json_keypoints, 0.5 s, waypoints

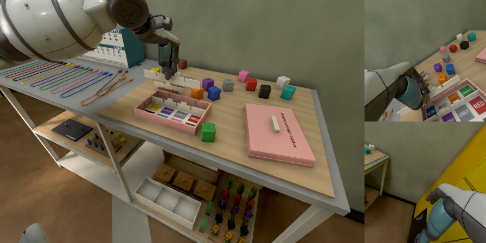R 635 -538 248, 0 0 -100, 100 0 0, 119, tips 21 -14 152, 30 130 154, 6 130 155. L 647 451 141, 6 2 -100, -97 -24 -7, 0, tips 21 -49 152, 29 -66 154, 6 -67 154. Base. Head 40 39. Camera 246 55 378, 59 50 -63, 64 -77 0
{"right": {"points": [634.6, -538.3, 368.2, 565.1, -538.3, 248.2, 704.1, -538.2, 248.2], "thumb": [21.3, -13.6, 151.9], "index": [30.0, 129.6, 153.6], "middle": [5.7, 130.2, 154.5]}, "left": {"points": [638.9, 448.3, 261.0, 637.0, 448.6, 140.6, 656.3, 453.4, 142.0], "thumb": [21.3, -48.7, 152.5], "index": [29.2, -66.5, 154.2], "middle": [6.1, -67.2, 154.2]}, "base": [0.0, 0.0, 0.000], "head": [0.699, 0.681]}

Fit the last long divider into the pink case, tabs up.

{"right": {"points": [634.7, -538.2, 368.2, 565.2, -538.2, 248.2, 704.2, -538.1, 248.2]}, "left": {"points": [581.0, 397.1, 221.6, 577.8, 396.9, 101.2, 597.2, 401.7, 102.4], "thumb": [23.2, -65.9, 146.1], "index": [28.9, -54.9, 149.7], "middle": [6.5, -62.3, 151.9]}, "base": [-0.1, 0.0, 0.000], "head": [0.696, 0.682]}
